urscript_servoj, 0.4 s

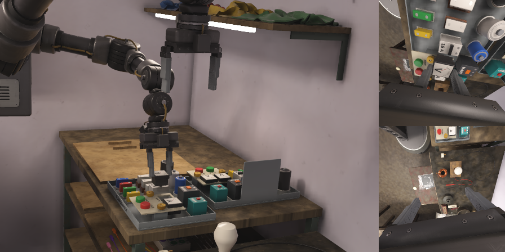R joints 153 46 -147 97 -83 37 -163, 461 -477 448, 0 0 -100, 97 26 0, 110. L joints 82 -7 -99 73 -62 -4 84, 503 -126 116, 2 -31 -95, 100 8 -1, 45. Torso joints 844. Camera 128 -1478 628, 31 92 -25, 95 -30 7
servoj([2.6738, 0.8069, -2.5661, 1.6872, -1.4432, 0.6528, -2.8494]) # right
rq_move(0) # right
servoj([1.4265, -0.1214, -1.7257, 1.2810, -1.0884, -0.0624, 1.4644]) # left
rq_move(151) # left
set_torso([0.844])

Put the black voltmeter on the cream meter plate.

servoj([2.6731, 0.8059, -2.5645, 1.6882, -1.4427, 0.6537, -2.8470]) # right
servoj([1.3912, -0.2561, -1.7669, 1.0506, -1.0427, -0.0329, 1.4070]) # left
rq_move(179) # left
